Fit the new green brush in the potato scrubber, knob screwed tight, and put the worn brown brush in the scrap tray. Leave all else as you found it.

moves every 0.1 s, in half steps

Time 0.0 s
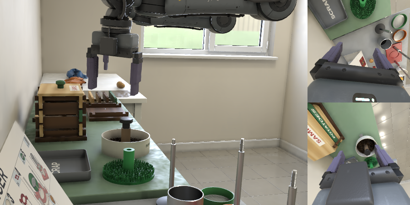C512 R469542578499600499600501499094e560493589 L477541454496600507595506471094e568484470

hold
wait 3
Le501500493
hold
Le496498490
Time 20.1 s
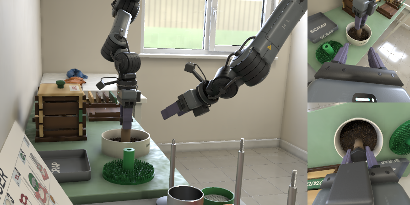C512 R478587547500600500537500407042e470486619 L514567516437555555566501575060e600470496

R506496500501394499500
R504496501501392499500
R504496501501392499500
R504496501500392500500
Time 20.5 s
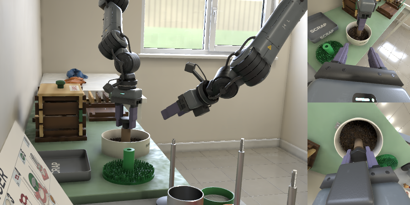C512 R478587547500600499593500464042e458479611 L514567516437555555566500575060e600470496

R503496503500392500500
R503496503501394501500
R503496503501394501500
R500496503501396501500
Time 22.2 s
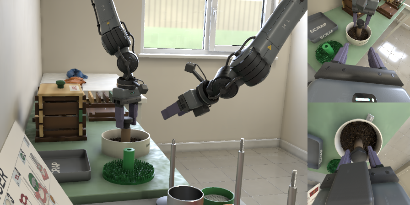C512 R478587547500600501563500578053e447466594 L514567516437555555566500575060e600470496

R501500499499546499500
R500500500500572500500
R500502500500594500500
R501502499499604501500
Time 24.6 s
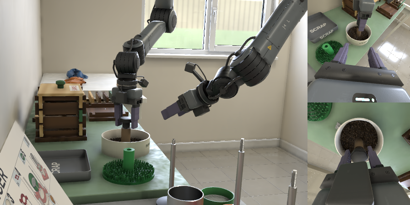C512 R479587547501600500417500556053e509494624 L514567516437555555566500575060e601470496

R499500499499606501500
R500500500499606501500
R500500500501606501500
R500500500501606501500
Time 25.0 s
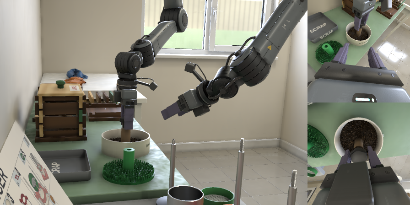C512 R479587547500600500484500599053e520494618 L515567516437555555566500575060e601470496

R499500499500606500500
R500500500500598500500
R501500499501584501500
R500500500501556501500
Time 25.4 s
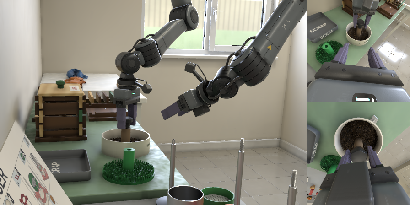C512 R479587547500600500555500584053e528493609 L514567516437555555566500575060e601470496

R500500500500524500500
hold
hold
R499500501501498501479
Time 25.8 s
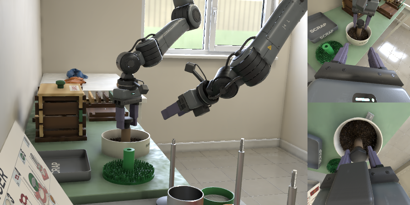C512 R479587547500600500563500577053e530492607 L514567516437555555566500575060e601470496

hold
R500500500500500500500
hold
hold
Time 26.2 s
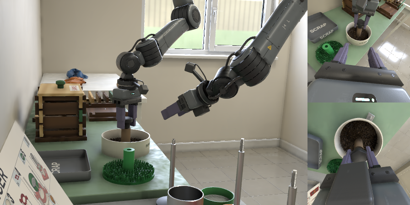C512 R478587547500600500563500577043e529492607 L514567516437555555566500575060e601470496

hold
hold
hold
R501500501500470500500
R501500501500438500500
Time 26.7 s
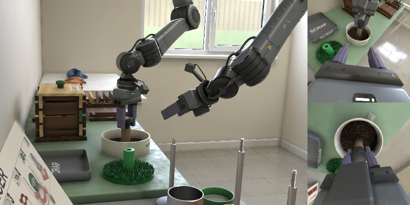C512 R478587547500600500556500583042e529492608 L514567516437555555566500575060e601470496

R501498501500416500500
R500498500500402500500
R500498500500394500500
R501498499500392500500
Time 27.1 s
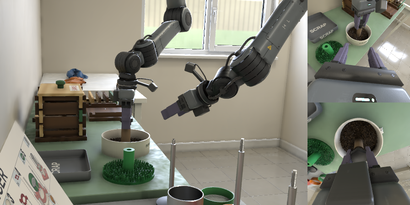C512 R478587547500600500490500599042e521494617 L514567516437555555566500575060e601470496

R501498499500392500500
R501498499500392500500
R501498499500392500500
R501498499500392500500
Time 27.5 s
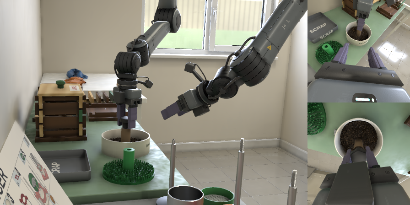C512 R478587547500600500420500560042e511494623 L514567516437555555566500575060e601470496

R501498499500394500500
R503496497500396500500
R503496497500396500500
R503496497500394500500
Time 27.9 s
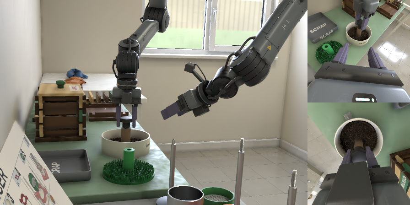C512 R478587548500600500401500484042e499494626 L514567516437555555566500575060e601470496

R503496497500394500500
R503496497500394500500
R503496497500394500500
R506496497500394500500
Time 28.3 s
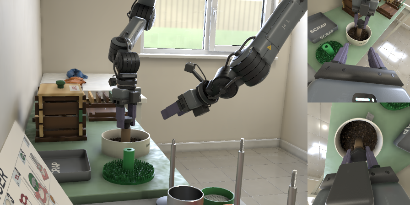C512 R478587547500600500444500417042e485491624 L514567516437555555566500575060e601470496

R506496497500394500500
R504496499500394500500
R504496499500394500500
R506496500500394500500
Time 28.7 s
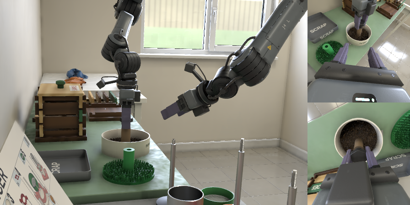C512 R478587547500600500521500402042e471486620 L514567516437555555566500575060e601470496

R506496500500394500500
R506496500500394500500
R504496501500394500500
R504496501501394499500
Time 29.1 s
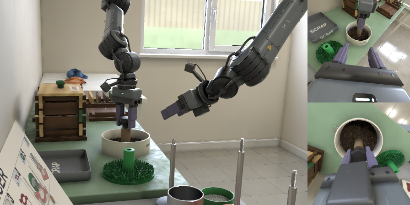C512 R478587547500600500586500448042e459480612 L514567516437555555566501575060e601470496

R504496501500396500500
R504496501500394500500
R503496503501394499500
R503496503500394500500
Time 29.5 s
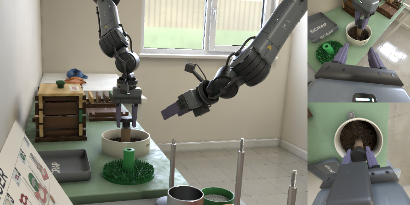C512 R478587547500600500597500526042e451472603 L514567516437555555566500575060e601470496

R501496501500394500500
R501496501501398501500
R501496501501410501500
R500496500500428500500
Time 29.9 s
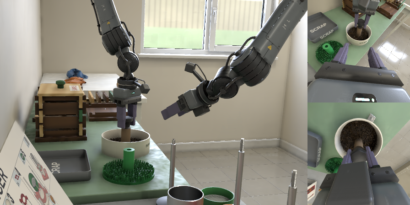C512 R479586547500600500552500585042e446465592 L514567516437555555566500575060e601470496

R500498500500460500500
hold
R500500500500500500500
hold
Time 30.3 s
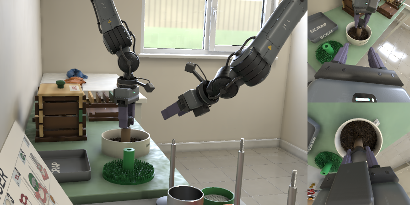C512 R479586547500600500535500594042e445463589 L514567516437555555566500575060e601470496

R500498500
R500484500
R501468501 L497502503
R499452507 L483512517
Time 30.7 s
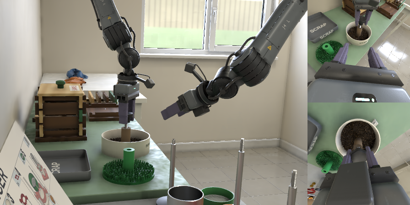C512 R479582548500600500535500594042e443461590 L514567516437555555566500575060e600470496

R500444514 L465522532499500499500
R497450542e469472545 L445534547
R496464572 L435542556497500497500
R494472591 L429546562
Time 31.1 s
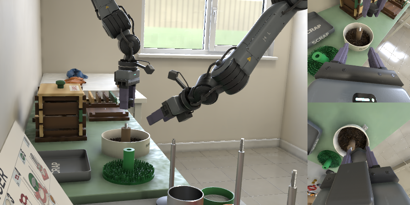C512 R478572560500600500536500593042e437455599 L502575527437556554566500575060e592477500

R496474592e482484598 L428546561497500497500
R496476592e487484606 L429546559499500496500
R497478596e490474595 L431546564499500496500
R494478591e491468588 L438542554
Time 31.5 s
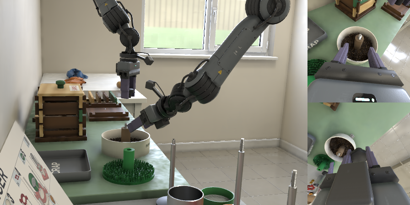C512 R477566580500600500536500593042e433450620 L486585541439558554566500575060e577485506

R494478585e506474602 L448538544
R497482571e513480589 L458534537499500499500
R499488552e508480559 L465530532
R497494525 L470528524
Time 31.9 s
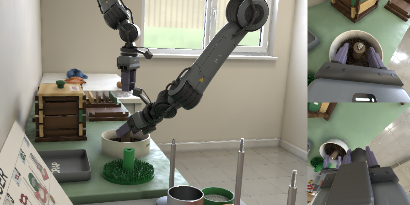C512 R476563594500600500536500593042e434445638 L477593549439558553566500575060e564490509

L476524521
R500500500 L486514511
hold
hold
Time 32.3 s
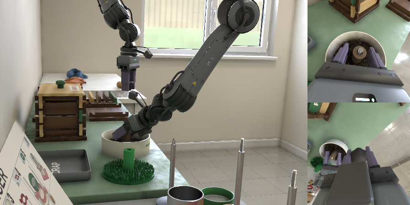C512 R476563594500600500536500593042e434444639 L474595551439559553566500575060e558492510

L500500500500500500460
hold
hold
hold
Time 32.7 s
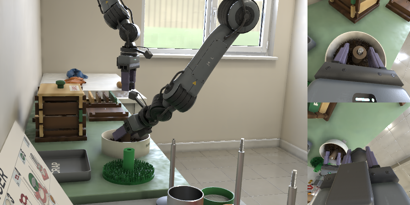C512 R476563594500600500536500593042e434444639 L474595551439559553566500575050e558492510

hold
hold
hold
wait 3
L500486500
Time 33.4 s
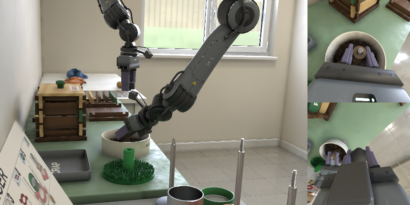C512 R476563594500600500536500593042e434444639 L474595551439559553566500575035e558492510

L500470500
L500454500
L500442500
L500432500
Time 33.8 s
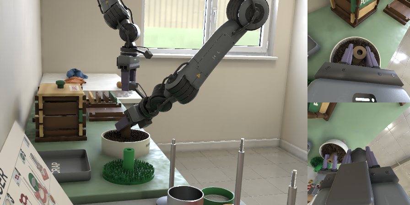C512 R476563594500600500536500593042e434444639 L474586551439559553566500575035e566489513

L500424500
L499420499
L493424496500498500500e541478513
L475442475500490500500
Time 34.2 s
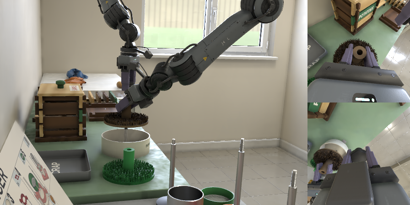C512 R476563594500600500536500593042e434444639 L474569550439559553565500576035e577483517

L453464450500482500500
L438484432501476501500e482510496
L429498424501472501500e469516491
L427504418500470500500e462516499
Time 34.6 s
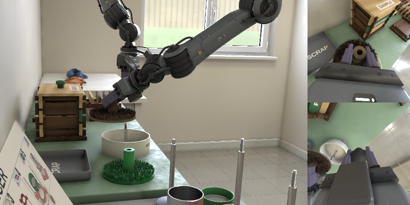C512 R476563594500600500536500593042e434444639 L462565536431559542552499586035e574485517

L425504419500468500500e460518494
L428504419499470501500e460518491
L429504418497470500500e456518493
L429502418499470499500e453516490
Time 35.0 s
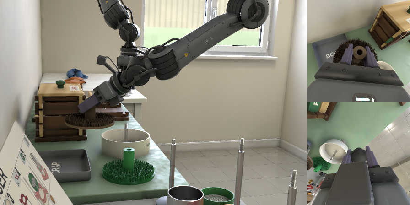C512 R476563594500600500536500593042e434444639 L446566519423559525530500595035e564489515

L431504419500470500500e449516489
L432510421500468500500e445516487
L438522426500468500500
L452544443500478500500
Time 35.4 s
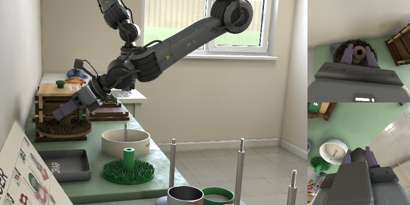C512 R476563594500600500536500593042e434444639 L431569501419559506507500600035e552492513

L469564463500490500500
L486562480499496499500
L497546494
L501526501
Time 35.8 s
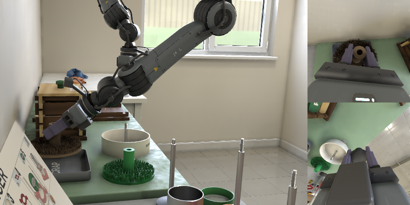C512 R476563594500600500536500593042e434444639 L426581496419559502502500600035e541494508

hold
hold
hold
L500520500
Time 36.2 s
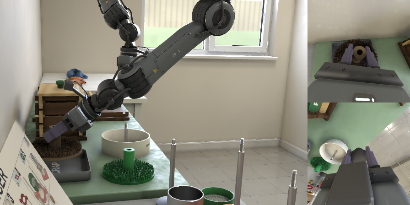C512 R476563594500600500536500593042e434444639 L426583496419559502502500600035e540494508

L500542500
L500550500
L500548500
L500538500
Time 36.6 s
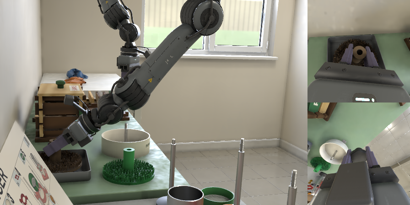C512 R476563594500600500536500593042e434444639 L426594496419559502502500600035e532494503

L500526500500500500525
L500514500
hold
hold
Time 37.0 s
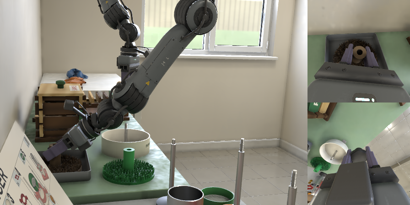C512 R476563594500600500536500593042e434444639 L426596496419559502502500600035e527494501

hold
hold
hold
hold
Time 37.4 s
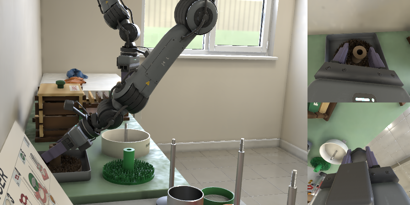C512 R476563594500600500536500593042e434444639 L426596496419559502502500600060e527494501

hold
hold
L510480501
L523456500
L540436500
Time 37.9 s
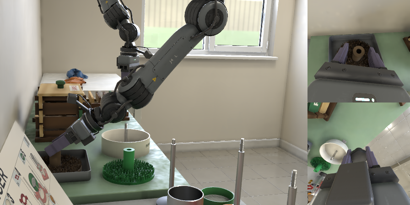C512 R476563594500600500536500593042e434444639 L430590496419559502502500600060e535494505

L549422499
L571434497
L591456497
L600478499e592478513
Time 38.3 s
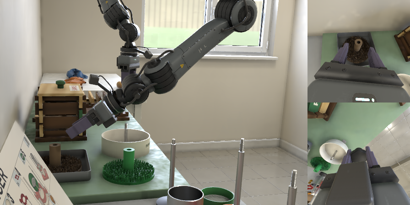C512 R476563594500600500536500593042e434444639 L446577496419559502502500600060e557491514

L603494499
L606500499
L606502499
L605502497
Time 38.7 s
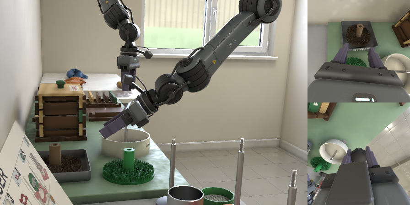C512 R476563594500600500536500593042e434444639 L470577495419559502502500600060e575485516

L605504497
L598514499
L585526500e537482483
L554536497
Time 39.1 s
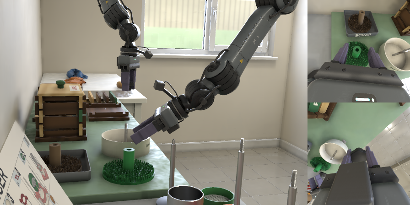C512 R476563594500600500536500593042e434444639 L490581495419559502502500600060e586479515

L523538497
L503524500
hold
hold
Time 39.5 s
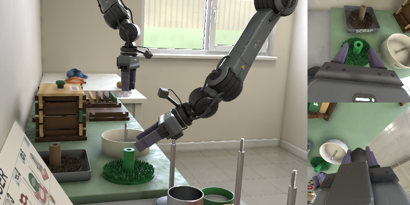C512 R476563594500600500536500593042e434444639 L491585495419559502502500600060e584480512

L500502500
hold
L497502500
L487516501
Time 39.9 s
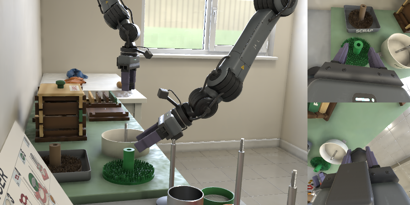C512 R476563594500600500536500593042e434444639 L491586495419559502502500600060e584480512

L475534500
L463542500
L460540500
L465534501
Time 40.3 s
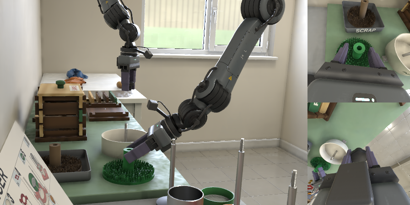C512 R476563594500600500536500593042e434444639 L483595495419559502502500600060e575486509

L469524500e456518499
L482514501e472510506
Le490504504
hold
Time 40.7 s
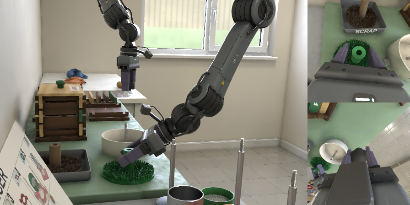C512 R476563594500600500536500593042e434444639 L480597495419559502502500600060e568489509

L501498499500500500460
hold
hold
hold
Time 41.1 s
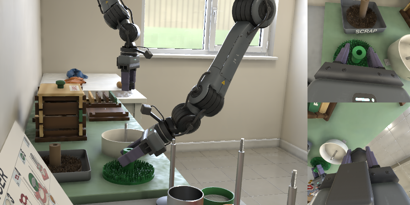C512 R476563594500600500536500593042e434444639 L480597495419559502502500600046e569489509

hold
hold
hold
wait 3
L500478500
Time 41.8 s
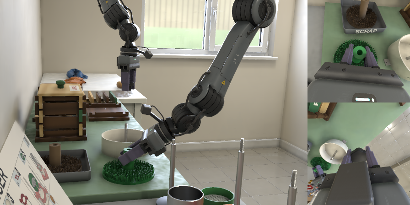C512 R476563594500600500536500593042e434444639 L480597495419559502502500600034e569489509

L500450500
L501424501
L500406503
L497404517500504500500e558460530
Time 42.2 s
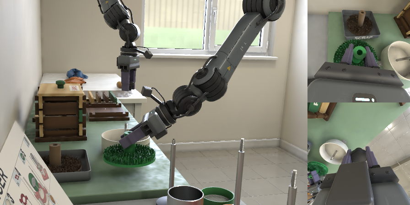C512 R476563594500600500536500593042e434444639 L480582495420559502502500600034e579482517

L494414537500508500500e554464511
L493438555500518503500e535476504
L490462572500530503500e514490497
L489482588501536501500
